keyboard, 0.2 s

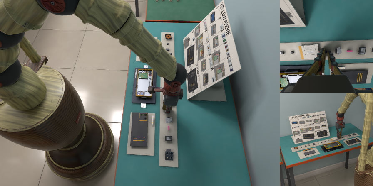R 104 806 377, 0 100 0, -6 0 -100, 8. Base. Camera 835, -3 86 50, 100 3 0

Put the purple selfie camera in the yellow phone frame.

> r5 x3
